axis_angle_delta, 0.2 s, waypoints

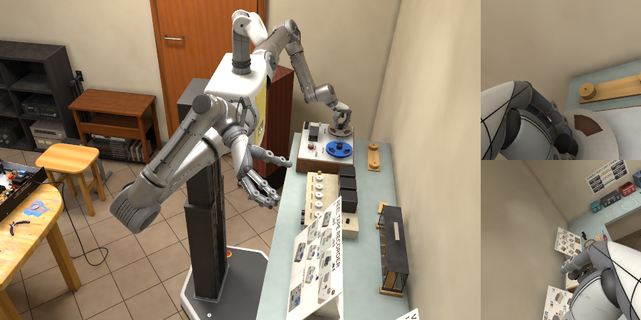R 257 -532 669, 92 -9 -39, -16 -97 -16, 104, tips 9 -10 133, 25 112 135, 7 113 135, -11 113 131. L 451 577 146, 0 0 -100, -86 -51 0, 19, tips 15 -29 135, 26 -65 135, 6 -64 135, -11 -46 60. Base. Camera 321 -1283 1305, -17 78 -61, 98 20 -1

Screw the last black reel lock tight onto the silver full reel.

right position: 0.1 0.1 0.0; thumb: 0.0 0.0 0.0
left position: 0.0 0.0 -0.2; rotation: -0.01 0.00 -1.00 36.0; gripper: 0.4; thumb: -0.3 -2.2 -0.7; index: -0.2 0.8 -0.3; middle: 0.1 1.0 -0.5; ring: 0.0 0.0 0.0
base: 0.0 0.0 0.0
